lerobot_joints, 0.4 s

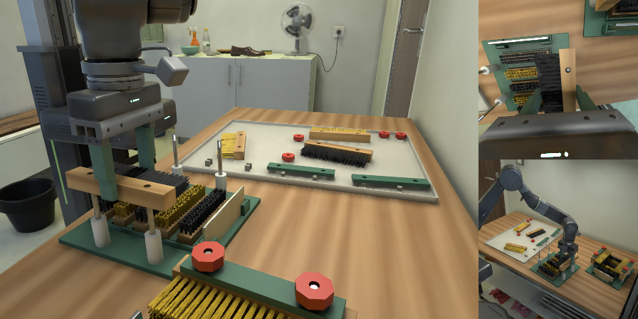R joints 45 52 69 -1 58 -40, 427 -472 112, -1 -1 -100, -9 -100 2, 63. Torso joints 434. Base. Camera 693 -799 301, -30 88 -38, 95 32 -1
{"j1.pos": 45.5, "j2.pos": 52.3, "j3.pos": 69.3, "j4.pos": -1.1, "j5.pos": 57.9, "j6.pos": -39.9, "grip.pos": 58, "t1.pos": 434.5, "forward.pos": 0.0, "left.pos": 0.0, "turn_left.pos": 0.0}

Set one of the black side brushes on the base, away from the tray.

{"j1.pos": 45.7, "j2.pos": 54.4, "j3.pos": 69.1, "j4.pos": -0.5, "j5.pos": 56.7, "j6.pos": -40.4, "grip.pos": 49, "t1.pos": 434.4, "forward.pos": 0.0, "left.pos": 0.0, "turn_left.pos": 0.0}
